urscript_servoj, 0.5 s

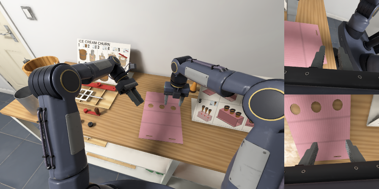R joints -21 37 2 78 -21 74 29, 513 -80 940, 0 0 -100, 0 -100 0, 62. L joints -5 40 -7 74 32 102 84, 449 86 990, -51 -69 -51, -85 32 42, 28. Torso joints 420. Base. Head 9 45. Camera 54 13 1437, 70 11 -70, 15 -99 0
servoj([-0.3590, 0.6441, 0.0344, 1.3597, -0.3583, 1.2953, 0.5128]) # right
rq_move(112) # right
servoj([-0.0942, 0.6902, -0.1211, 1.2844, 0.5624, 1.7787, 1.4728]) # left
rq_move(189) # left
set_torso([0.420])
set_base([0.000, 0.000, 0.0000])
set_head([0.1504, 0.7784])

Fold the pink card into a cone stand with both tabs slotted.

servoj([-0.3115, 0.8290, 0.0209, 1.1840, -0.3656, 1.2631, 0.4603]) # right
servoj([0.0417, 0.8117, -0.1633, 1.2211, 0.9028, 1.7122, 1.8570]) # left
set_base([0.000, 0.000, 0.0002])
